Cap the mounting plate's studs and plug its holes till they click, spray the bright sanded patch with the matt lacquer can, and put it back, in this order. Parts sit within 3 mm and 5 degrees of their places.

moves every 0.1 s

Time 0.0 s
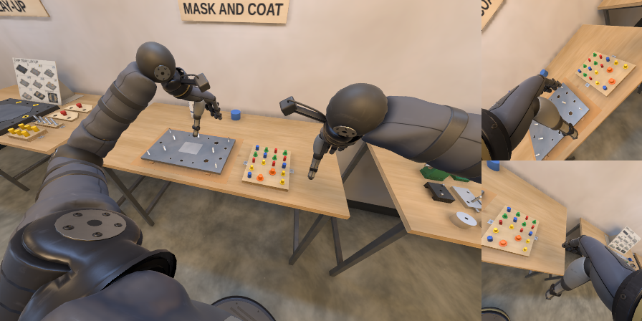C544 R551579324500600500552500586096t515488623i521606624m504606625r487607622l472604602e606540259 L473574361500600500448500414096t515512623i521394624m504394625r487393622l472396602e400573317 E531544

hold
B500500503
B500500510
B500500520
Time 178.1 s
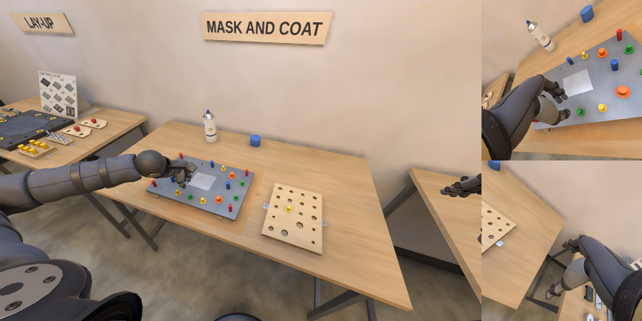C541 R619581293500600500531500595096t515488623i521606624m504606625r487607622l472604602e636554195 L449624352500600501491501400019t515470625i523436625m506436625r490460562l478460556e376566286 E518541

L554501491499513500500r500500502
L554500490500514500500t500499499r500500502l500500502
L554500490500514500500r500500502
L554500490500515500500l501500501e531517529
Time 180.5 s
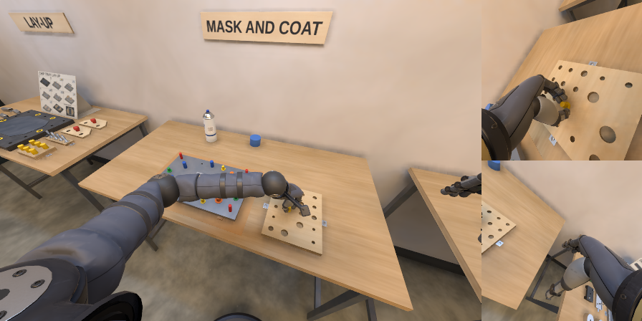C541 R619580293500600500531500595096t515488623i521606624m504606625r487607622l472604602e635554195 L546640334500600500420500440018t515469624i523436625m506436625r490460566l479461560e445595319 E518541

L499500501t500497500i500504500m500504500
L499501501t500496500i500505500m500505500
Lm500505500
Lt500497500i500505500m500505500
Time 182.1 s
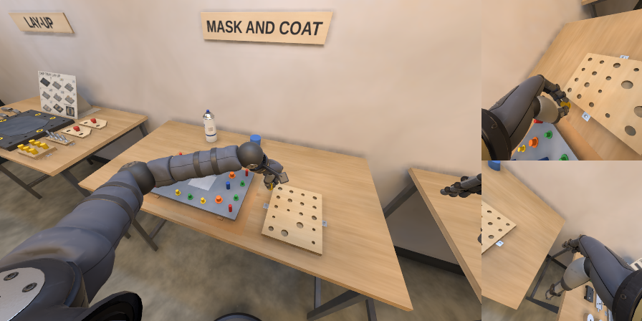C541 R619581293500600500531500595096t515488623i521606624m504606625r487607622l472604602e636554195 L525622349501600500428501430004t515463624i523444625m506444625r490460559l479460554e430585321 E518541

L457501530500489500500r500499497l500500498
L457501530500488501500e471493493
L457500530500487501500e473491493
L457499530500487500500i499507498r500499499l500499499
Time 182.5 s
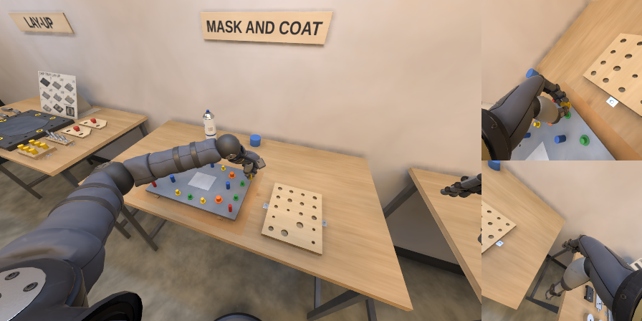C541 R619581293500600500531500595096t515488623i521606624m504606625r487607622l472604602e635554195 L507622362500600500442500418004t515463624i523444625m506444625r490459557l479459552e417583318 E518541

L457500530500487500500
L457501530500487500500
L457500530500487500500t502487496r499499499l500499499
L457500529500486501500
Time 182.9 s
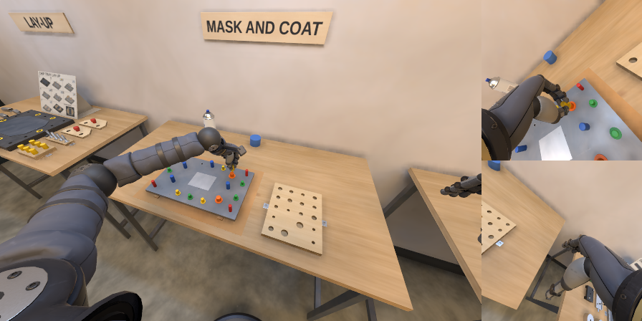C541 R619581293500600500531500595096t515488623i521606624m504606625r487607622l472604602e635554195 L490622373501600500457500410004t515463624i524444625m507444625r490458556l478458551e408581314 E518541

L457500530501487501500
L457501530501488500500e487493494
L457500530500488500500e489493495
L457499530500489500500e492493497
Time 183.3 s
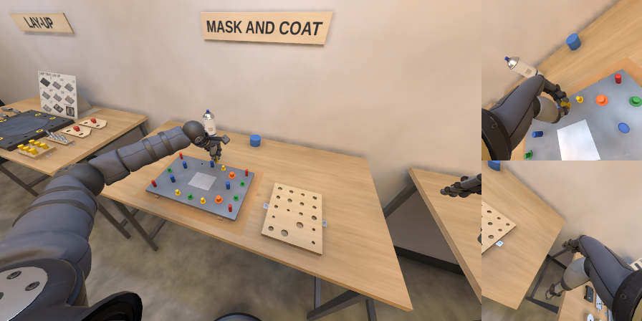C541 R619581293500600500531500595096t515488623i521606624m504606625r487607622l472604602e636554195 L470622388500600500477500403004t516463624i524444626m507444625r490458556l478458551e403578312 E518541

L458501529500490500500
L459501528501492500500
L465505524501494500500
L473510518500495500500
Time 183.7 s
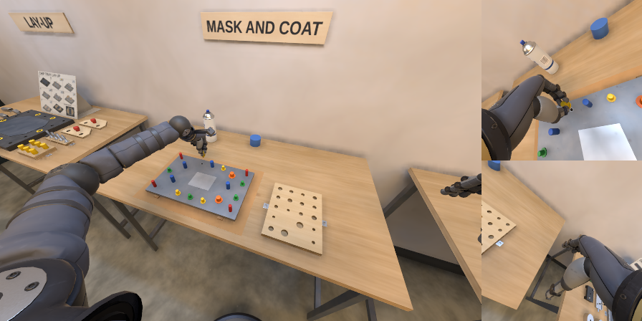C541 R619581293500600500531500595096t515488623i521606624m504606625r487607622l472604602e636554195 L453624399501600500488500401004t516463624i524444626m507444625r490458556l478458551e401577311 E518541

L484519511
L494525505
L499524501
L500516500
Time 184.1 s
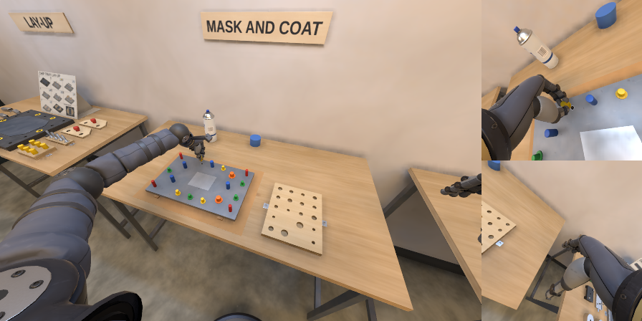C541 R619581293500600500531500595096t515488623i521606624m504606625r487607622l472604602e635554195 L450633401501600500489500401004t516463624i524444626m507444625r490458556l478458551e402580310 E518541

L500508500
hold
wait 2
L499501500
L499503501
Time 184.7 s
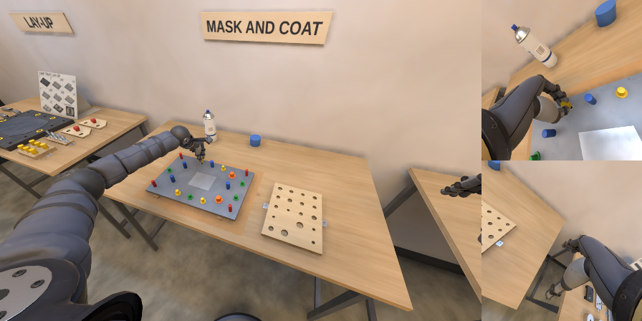C541 R619581293500600500531500595096t515488623i521606624m504606625r487607622l472604602e635554195 L450634401501600500489500401004t516463624i524444626m507444625r490458556l478458551e402581310 E518541

L499505501
L500506500
L500506500
L500506500
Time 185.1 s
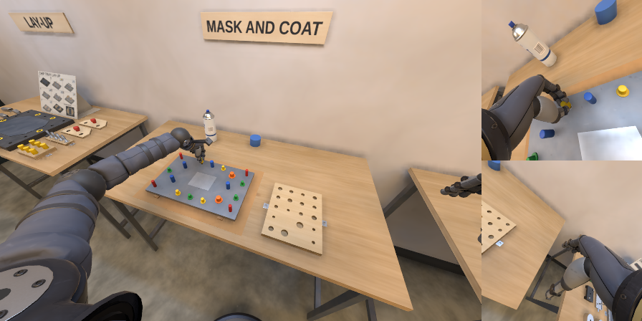C541 R619581293500600500531500595096t515488623i521606624m504606625r487607622l472604602e636554195 L450637401501600500489500401004t516463624i524444626m507444625r490458556l478458551e402582310 E518541

L500506500
L500505500
L500503500
hold
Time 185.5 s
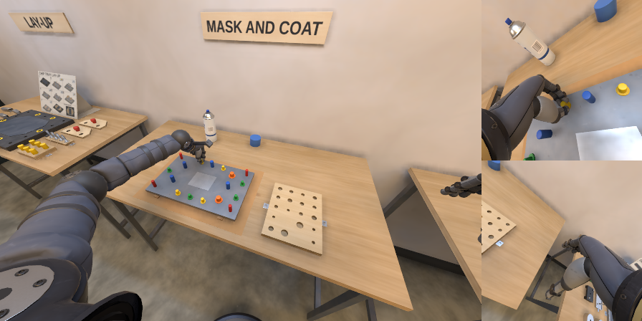C541 R619581293500600500531500595096t515488623i521606624m504606625r487607622l472604602e635554195 L450639401501600500489500401004t516463624i524444626m507444625r490458556l478458551e403583310 E518541

hold
L500505500
L500509499
L500513499
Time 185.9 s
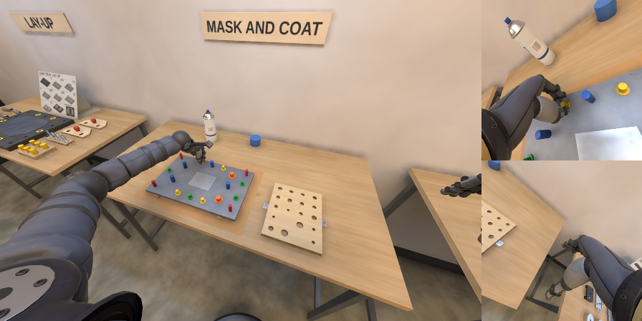C541 R619581293500600500531500595096t515488623i521606624m504606625r487607622l472604602e635554196 L450640402501600501489501401004t516464624i524445625m507445625r490458556l478458551e403583310 E518541

L500518499
L499520500
L500520499
L499520499
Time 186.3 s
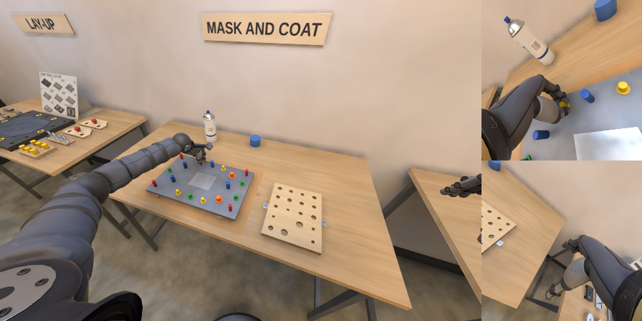C541 R619581293500600500531500595096t515488623i521606624m504606625r487607622l472604602e635554196 L450641403501600502489502401004t516465624i524446625m506446623r490458556l478458551e403584311 E518541

hold
hold
L499511499t500493498i499503499m500502500e500498501
L499504498t500499500i500499500m500500501
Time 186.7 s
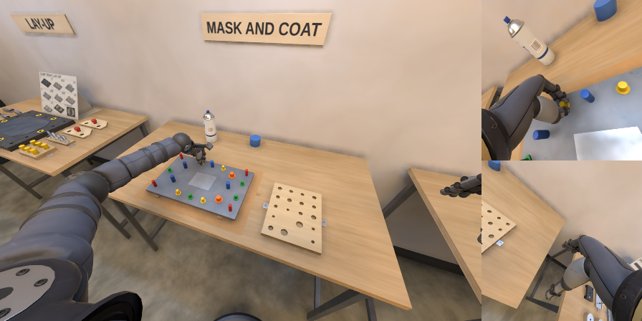C541 R619581293500600500531500595096t515488623i521606624m504606625r487607622l472604602e635554196 L450641402501600501489502401004t516465624i524446625m506446624r490458556l478458551e403584311 E518541

L499501499t500502500i500499500m500499500
L500499499t500503500i500497500m500497500
L500494499t500504500i500496500m500496500
L500486499t500504500i500493500m500494500r500501502l500501501
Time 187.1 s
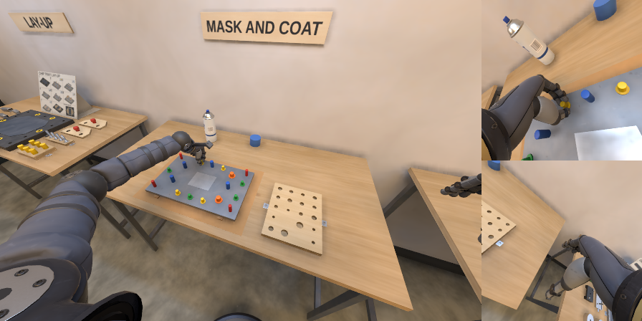C541 R619581293500600500531500595096t515488623i521606624m504606625r487607622l472604602e636554195 L450640401501600500489500401012t516469624i524442625m506442624r490458556l478458551e403583310 E518541

L500474499t500502500i500494500m500493501r501503503l501502505
L500463497m500495501r500502506l500502503
L500457488r500501504l501502505
L499458478500501500500r500500503l500500503
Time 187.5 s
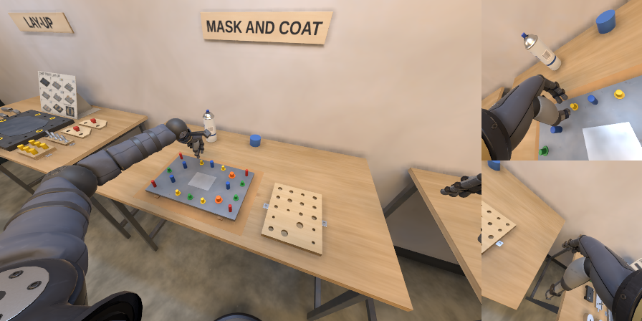C541 R619581292500600500531500595096t515488623i521606624m504606625r487607622l472604602e635554195 L450624398501600500489500401019t516470624i524436625m506437625r490460561l478460556e399578309 E518541

L499465466500503500500t499500500r500500502
L499472458500505500500r500500502l500500502
L499478453499505500500r500500502
L500480452499506500500r500500502e473481476
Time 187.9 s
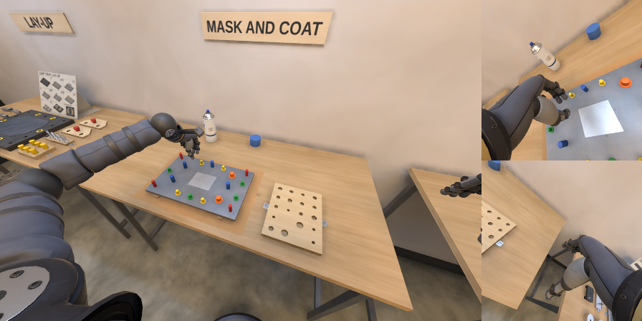C541 R619581293500600500531500595096t515488623i521606624m504606625r487607622l472604602e636554195 L450613383500600501484501401019t515470624i524436625m506437625r490460563l478460558e388572301 E518541

L500481452499506500500r500500502l501500501e476481476
L500480452499506500500r500500502
L500480452499506500500
L500481453499506500500l500501501
